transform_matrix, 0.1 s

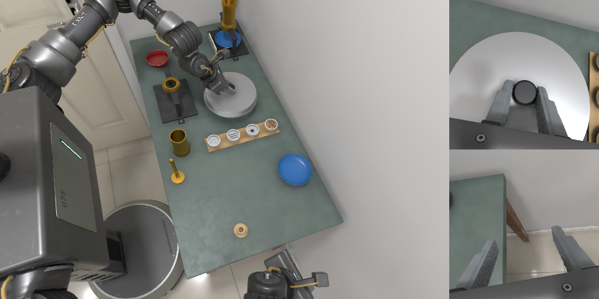R 573 -338 997, 64 7 -77, 10 -99 0, 70. L 624 299 943, 62 -1 -78, -3 -100 0, 29. Base. Camera 368 -295 1697, 17 42 -89, 94 -34 2
right matrix: 0.763 0.104 0.638 0.573 0.080 -0.995 0.066 -0.338 0.642 0.000 -0.767 0.997; gripper: 0.070
left matrix: 0.783 -0.026 0.622 0.624 -0.023 -1.000 -0.013 0.299 0.622 -0.004 -0.783 0.943; gripper: 0.029
base: 0.000 0.000 0.000

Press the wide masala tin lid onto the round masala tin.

right matrix: 0.762 0.104 0.639 0.572 0.079 -0.995 0.067 -0.339 0.643 0.000 -0.766 0.997
left matrix: 0.778 -0.026 0.628 0.622 -0.023 -1.000 -0.013 0.298 0.628 -0.004 -0.778 0.945; gripper: 0.017
